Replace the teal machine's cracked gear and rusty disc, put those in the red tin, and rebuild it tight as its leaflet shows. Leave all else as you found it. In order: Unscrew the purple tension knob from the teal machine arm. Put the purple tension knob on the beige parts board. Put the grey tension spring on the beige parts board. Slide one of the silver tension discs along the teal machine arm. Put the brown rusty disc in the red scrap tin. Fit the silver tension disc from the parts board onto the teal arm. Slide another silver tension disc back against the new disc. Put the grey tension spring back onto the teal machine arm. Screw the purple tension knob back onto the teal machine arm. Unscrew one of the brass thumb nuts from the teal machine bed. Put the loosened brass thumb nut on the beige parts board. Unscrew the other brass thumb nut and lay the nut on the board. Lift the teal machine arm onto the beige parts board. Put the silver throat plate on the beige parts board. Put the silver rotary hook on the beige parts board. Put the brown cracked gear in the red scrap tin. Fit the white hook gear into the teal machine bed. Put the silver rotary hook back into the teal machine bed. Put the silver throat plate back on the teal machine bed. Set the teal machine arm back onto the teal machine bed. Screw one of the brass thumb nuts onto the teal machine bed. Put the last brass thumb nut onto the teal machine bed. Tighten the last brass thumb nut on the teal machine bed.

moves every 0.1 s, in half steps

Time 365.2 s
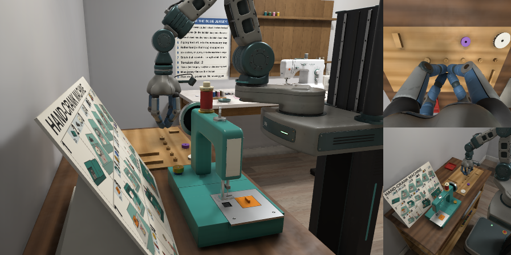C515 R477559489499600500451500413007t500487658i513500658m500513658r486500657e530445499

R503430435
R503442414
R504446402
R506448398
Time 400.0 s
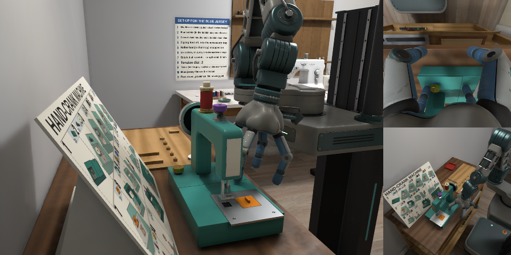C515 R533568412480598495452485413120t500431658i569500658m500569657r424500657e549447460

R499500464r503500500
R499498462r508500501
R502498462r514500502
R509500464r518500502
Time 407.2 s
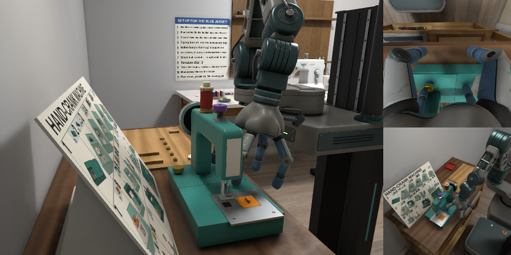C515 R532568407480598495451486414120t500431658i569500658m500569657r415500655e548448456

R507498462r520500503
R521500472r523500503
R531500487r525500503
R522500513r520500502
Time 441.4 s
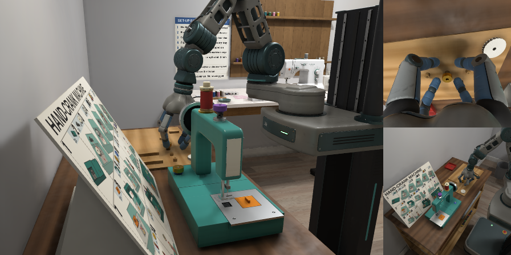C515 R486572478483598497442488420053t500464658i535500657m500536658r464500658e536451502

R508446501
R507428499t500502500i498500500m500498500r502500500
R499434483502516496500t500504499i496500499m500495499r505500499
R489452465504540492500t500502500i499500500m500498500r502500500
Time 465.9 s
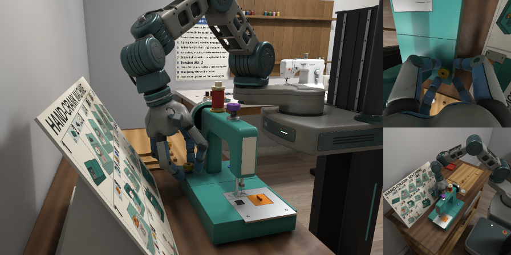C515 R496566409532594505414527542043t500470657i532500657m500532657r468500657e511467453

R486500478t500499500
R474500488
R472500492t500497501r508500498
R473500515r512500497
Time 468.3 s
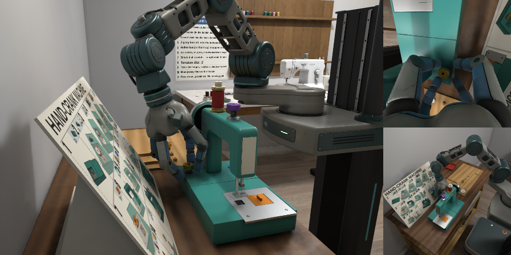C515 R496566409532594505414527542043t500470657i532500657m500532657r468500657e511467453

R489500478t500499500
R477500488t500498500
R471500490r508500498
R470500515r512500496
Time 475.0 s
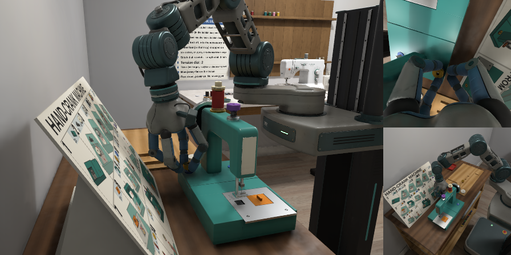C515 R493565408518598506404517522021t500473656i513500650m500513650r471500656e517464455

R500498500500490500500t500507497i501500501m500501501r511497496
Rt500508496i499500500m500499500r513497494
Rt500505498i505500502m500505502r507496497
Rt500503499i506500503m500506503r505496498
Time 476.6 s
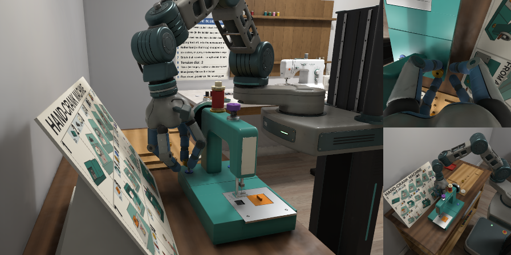C515 R492562409519598504407516533029t500473656i521500654m500521654r470500657e517462456

R466452513t500505498i500500501m500500501r505497498
R448444525t500506499i497500499m500497499r508496498e485498526
R446452551t501506498i495500498m500495498r510496496
R458466577t501506498i494500497m500494497r513496496
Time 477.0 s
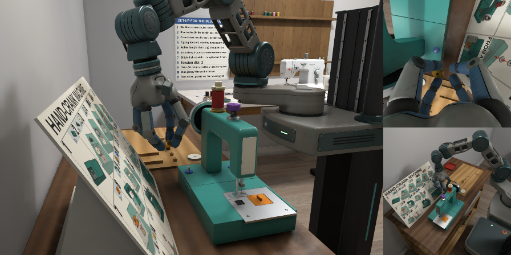C515 R483551417519598504407516533025t500474656i518500654m500518653r470500657e515461462

R471478595i497500499m500497499r510496496
R477484603t500504499i501500501m500501501r508497498
R481490608t501505498i500500501m500501500r510496496
R483496606t501506498i498500499m500498499r512496495
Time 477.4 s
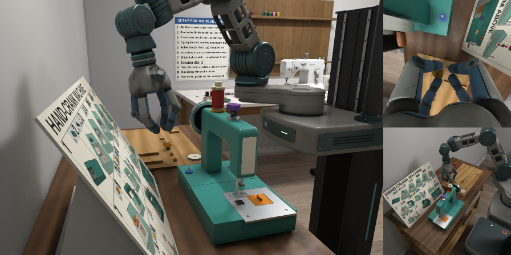C515 R478548439519598503407516533024t500474656i517500653m500517653r470500657e517456476

R485506607t501507497i496500498m500496498r515496494
R485516607t501508497i495500497m500494498r516496494e509498563
R487520608i495500497r517496493
R487520608t500509496i497500498m500497498
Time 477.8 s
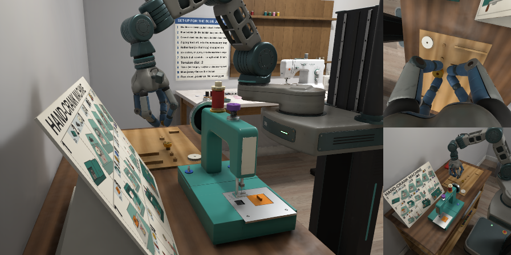C515 R475552462519598503407517533019t500474656i512500651m500512651r471500656e519455490

R488522607t500508497i499500500m500500499r515500494
R488524604500500500500t500509496i499500499m500499499r516500493
R489528596
R492534580
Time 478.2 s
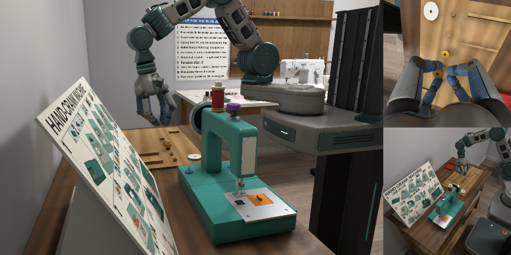C515 R473557481519598503407517532019t500475656i512500650m500512651r471500656e519455500

R494548549i499500500
R497558524
R498558507
R501548502
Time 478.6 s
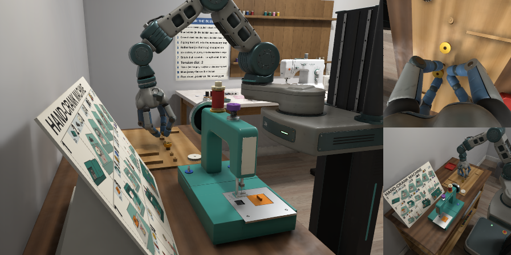C515 R473569488519598503407517532018t500475656i512500651m500512651r471500656e515459502

R502528499
hold
Rt500507498i501500501m500501501r514500495
Rt500503499i506500503m500506503r508500497
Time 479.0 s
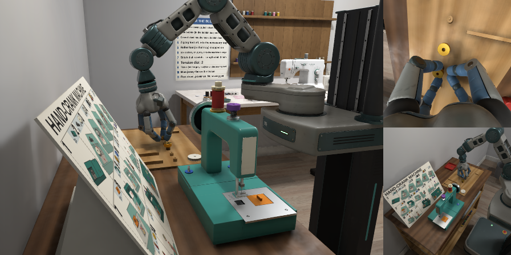C515 R473571488519598503407517532019t500475656i512500651m500512651r471500656e513461501

R500500500t500502500i508500504m500508504r506500498
R497504500i507500503
R496508498t500503499
R496510498i501500500
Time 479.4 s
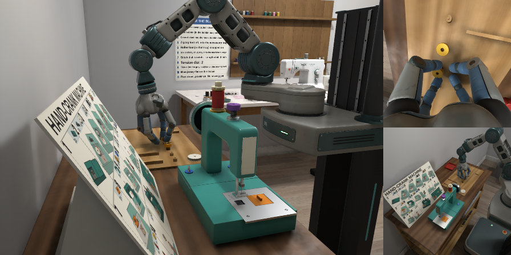C515 R472573488519598503407517533028t500473657i520500655m500520655r470500657e513461501

R499510498
hold
R500500500r507500498
Rt500505498i498500499m500497499r509500497
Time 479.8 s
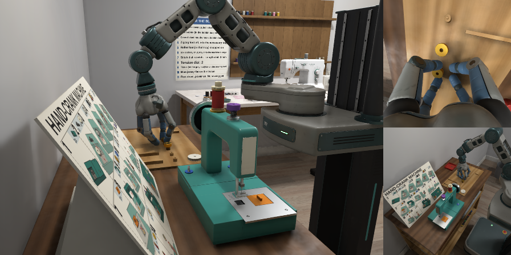C515 R472573487519598504407517533028t500473657i519500654m500520655r470500657e512462501

hold
Ri498500499
Rm500499499
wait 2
Rt500503498i502500500m500502500r508500497
Rt500498499i509500502m500509502r502500499
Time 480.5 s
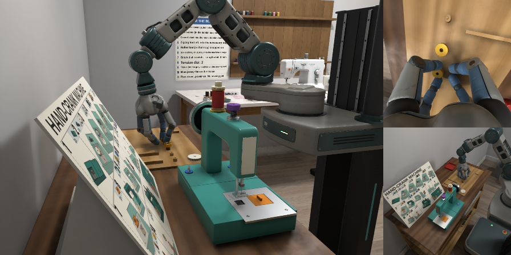C515 R472573487519598504407517533025t500473656i518500653m500517653r471500656e512462501

Rt500493501i516500504m500516504r496500501
Rt500492501i516500504m500516504r494500501
Rt500493501r493500501
Rt500496501m500506501r496500501
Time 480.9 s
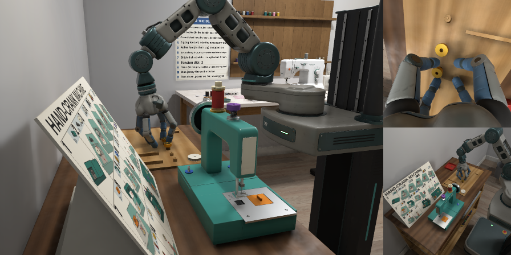C515 R472573487519598503407517532048t500464657i534500657m500532657r465500657e512462501

Rt500499500m500506501
Rm500506501
Rt500501500
Rm500506502
R497492500
R494476500m500506502
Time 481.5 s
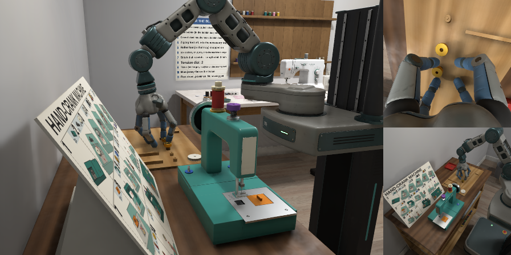C515 R472572487519598503407516533054t500464658i535500658m500537658r464500658e512462501

R497450497m500502501
R503426497t500499500i501500500m500499500
R515418487498486501500t500487500i513500500m500510499r488500500
R528424471497466503500t500484500i516500500m500513499r485500500
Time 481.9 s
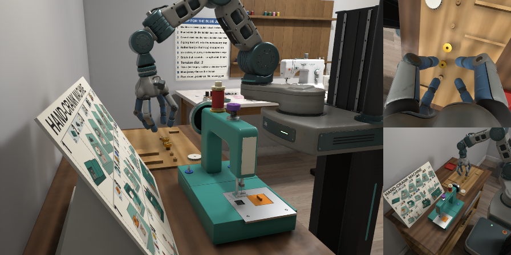C515 R473557485517598504405516526065t500458658i541500658m500542658r459500658e519455502

R538432455495450504500
R546438446494442502500
R549442443493436504500
R549442440493436504500
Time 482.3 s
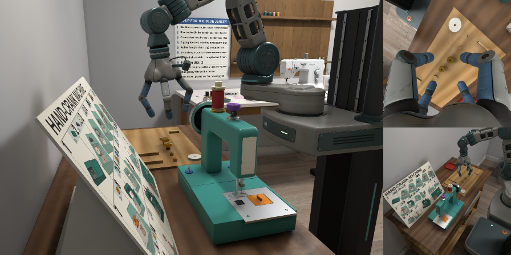C515 R483544474511599505402512482084t500449658i551500658m500551658r449500658e531448501

R547442442494436505500
R547442442494436505500
R547442442491436505500
R547442442493436504500
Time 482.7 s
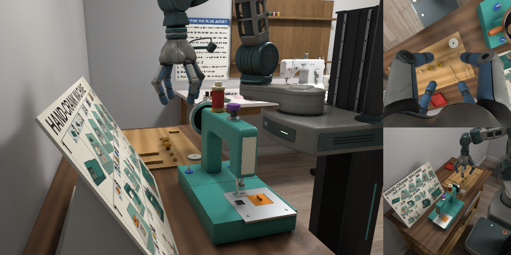C515 R493531461504600504421505439084t500448658i551500658m500551658r449500658e542444501

R546446440493436504500
R545452436493438504500
R541462428494452502500
R538474415497476503500
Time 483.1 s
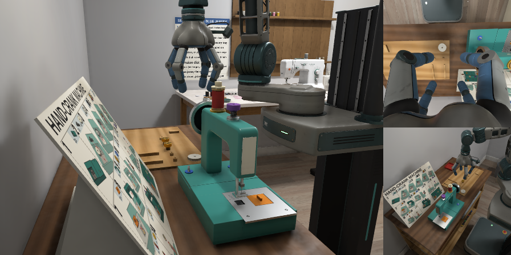C515 R502522447500600500451500413084t500448658i551500658m500551658r449500658e547443501

R535488405
R533496399
R530500399
R528504403
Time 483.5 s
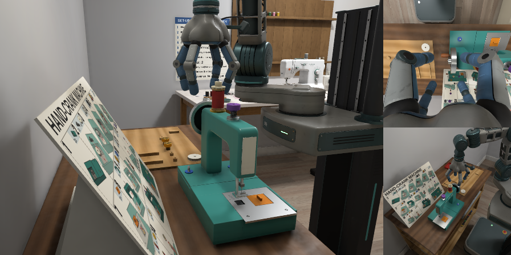C515 R508521425500600501451500413084t500448658i551500658m500551658r449500658e543443489

R527506411
R525508421e486518444
R520508434
R514508449
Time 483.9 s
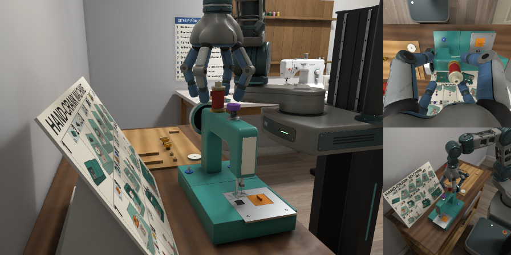C515 R513522411500600501451501413084t500448658i551500658m500551658r449500658e540446476

R510506465
hold
R502498499
hold
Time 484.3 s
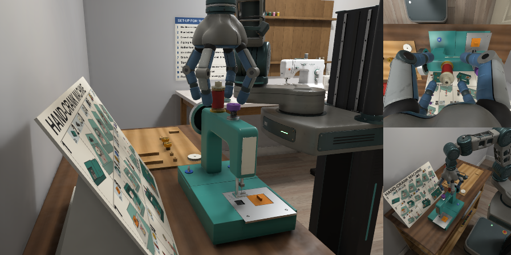C515 R514523407500600500451500413084t500448658i551500658m500551658r449500658e540447473

hold
R498508501
R498520501
R500532500
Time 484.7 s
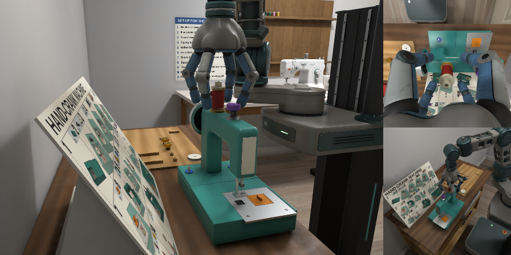C515 R514526406500600500451500413084t500448658i551500658m500551658r449500658e539447473

R500542500
R498542501
R498536501
R500522500
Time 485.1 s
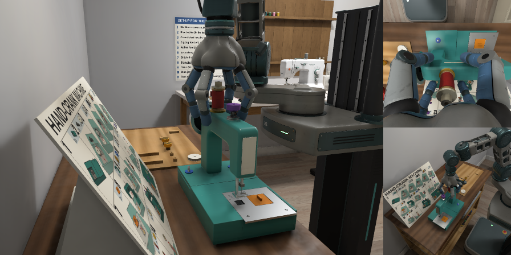C515 R514534407500600500451500413084t500448658i551500658m500551658r449500658e539449471

hold
R500502500
Rt500501500i498500500m500499500r502500500
Rt500505500i495500500m500495500r506500500
hold
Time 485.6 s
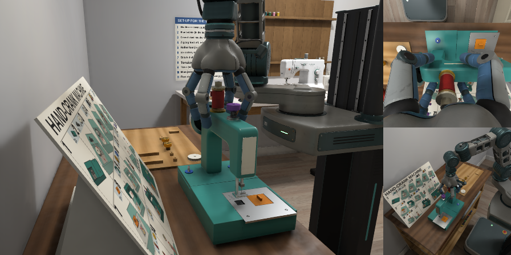C515 R514535406500600500451500413082t500450658i550500658m500550658r451500658e539449471

Rt500505500i495500500m500495500r506500500
Rt500505500i494500500m500495500r506500500
Rt500505500i494500500m500495500r506500500
Rt500505500i494500500m500495500r506500500
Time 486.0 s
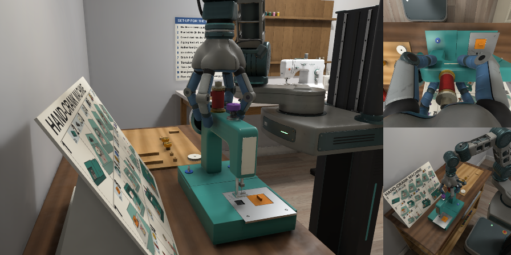C515 R514535406500600500451500413069t500456658i543500658m500544658r458500658e539449471

Rt500505500i494500500m500495500r506500500
Rt500505500i494500500m500495500r506500500
Rt500505500i499500500m500495500r506500500
Rt500500499m500495500r501500499
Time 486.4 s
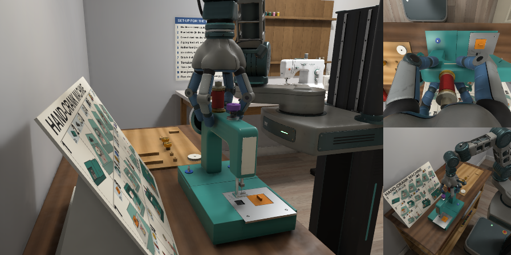C515 R514534407500600500451500413058t500461658i540500658m500538658r463500659e539449471

Rm500495500
Rt500508498i489500497m500491497r512500496
Rt500520494i472500489m500476490r529500489
Rt500529488i458500479m500462480r541500479
Rt500530486i456500476m500460477r544500475
Rt500529487i457500477r543500476
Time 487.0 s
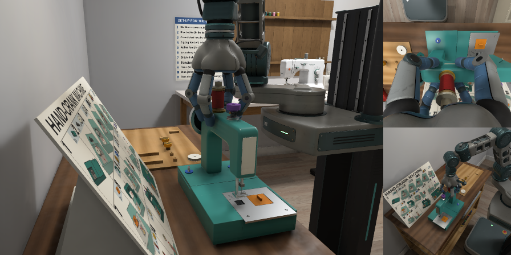C515 R514535407500600500451500413051t500464657i537500657m500534657r466500657e539449471

Rm500461478
hold
hold
R500492500
R500484500
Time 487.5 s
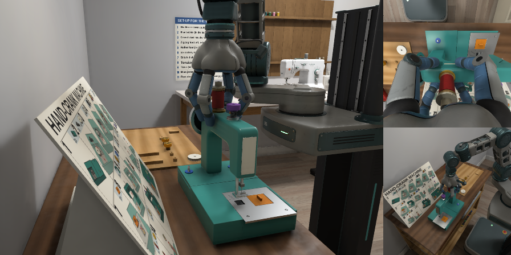C515 R514535407500600500451500413051t500464657i537500657m500534657r466500657e539449471

R500472500
R500456500
R501452504
R500446513
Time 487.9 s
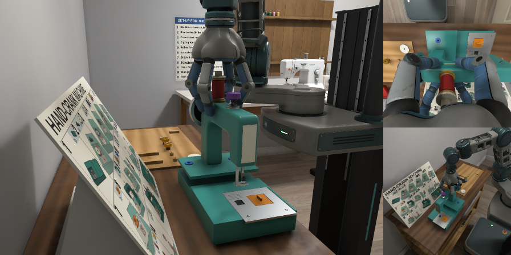C515 R514528407500600500451500413051t500464657i537500657m500534657r466500657e539448472

R497454524
R491464536
R485478547500504500500
R476484555500506500500
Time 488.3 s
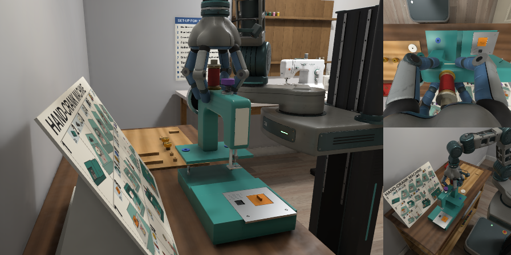C515 R511523415500600500450500413051t500464657i537500657m500534657r466500657e541446479

R469490566500508500500
R464492572500508500500i458499477r542499476
R464490575500508500500i458499477r542499476
R464488575502510499500i458499477r542499476
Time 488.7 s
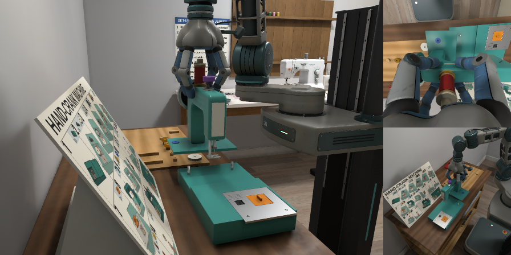C515 R504524430500600500445500416051t500464657i537500657m500534657r466500657e542444489

R464490575502510499500i458499477r542499476
R464490575500510500500i458499477r542499476
R464490575500508500500i458498477r542499476
R465488574500508500500i458498477r542498476
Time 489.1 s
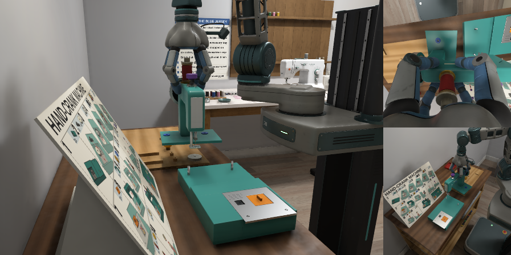C515 R496524446500600500440500420051t500464657i537500657m500534657r466500657e544443497

R463490574500510500500i458498477r542498476
R463490574500510500500i458498477r542498476
R464490575500510500500i458498477r542498476
R465490574500508500500i458498477r542498476
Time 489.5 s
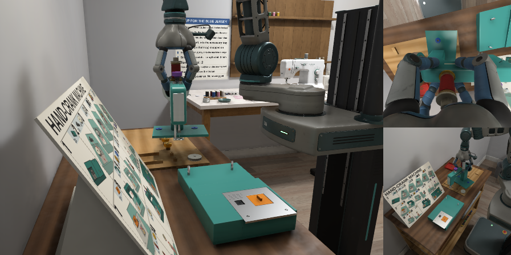C515 R488524462501600500434500425051t500464657i537500657m500534657r466500657e545443503

R464490572501508502500i458498477r542498476
R463490568501508502500i458498477r542498476
R462490561500508500500i458498477r542498476
R464490554i458498477r542498476
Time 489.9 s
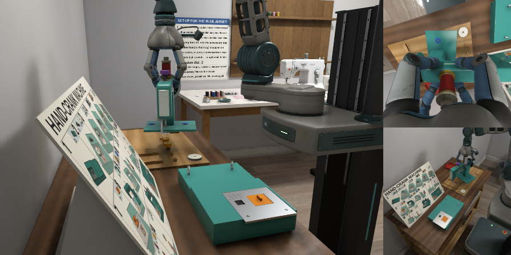C515 R480524476501600500430500428051t500464657i537500657m500534657r466500657e544444507

R466492550i458498477r542498476e485510513
R466490547i458498477r542498476
R465490545i458498477r542498476
R461490544t500528488i458498477r542498476
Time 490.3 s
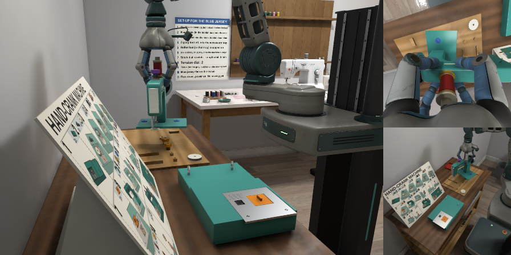C515 R472524486501600500430500428051t500464657i537500657m500534657r466500657e540446509

R461492544i458498477r542498476
R462492545i458498477r542498476
R465492545i458498477r542498476
R464494544i458498477r542498476
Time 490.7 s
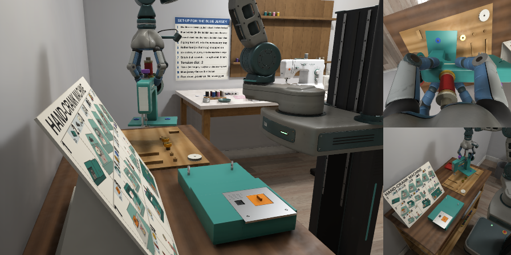C515 R464524496501600500430500428051t500464657i537500657m500534657r466500657e534448510

R465498543i458497477r542497476
R468502540i458497477r542497476
R473504536i458497477r542497476
R477504532i458497477r542497476
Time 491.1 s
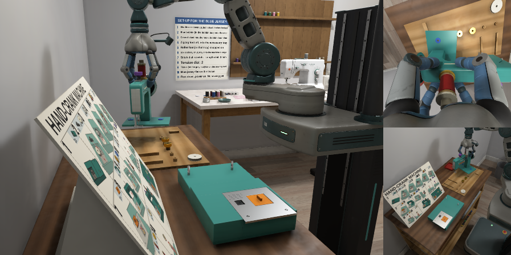C515 R457527504501600500430500428051t500464657i537500657m500534657r466500657e528450512

R479508531i458497477r542497476
R479512531i458497477r542497476
R480514532i458497477r542497476
R482514531i458497477r542497476
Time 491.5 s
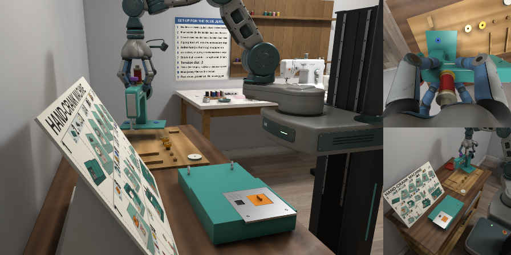C515 R453532510501600500430500428051t500464657i537500657m500534657r466500657e524453514

R483514530i458497477r542497476
R483516530i458497477r542497476
R485514526i458497477m499461478r542497476
R488508520i458497477m499461478r542497476
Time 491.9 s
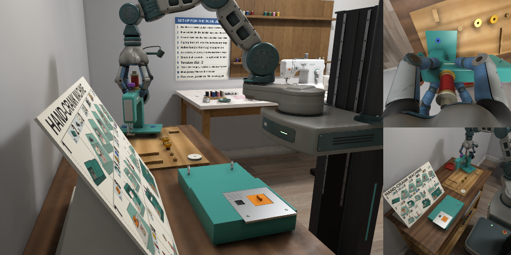C515 R449538517501600500430500428051t500464657i537500657m500534657r466500657e519456516

R495500512i458497477m499461478r542497476
Ri458497477m499461478r542497476
Ri458497477m499461478r542497476
R502488499i458497477m499461478r542497476
Ri458497477m499461478r542497476
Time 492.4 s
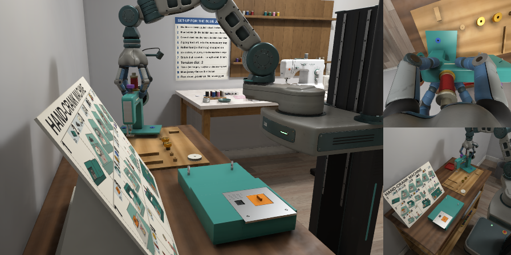C515 R448539518500600500430500428051t500464657i537500657m500534657r466500657e518457517

R502492499i458497477m499461478r542497476
R504496499i458497477m499461478r542497476
R504500499i458497477m499461478r542497476
R503500500i458497477m499461478r542497476
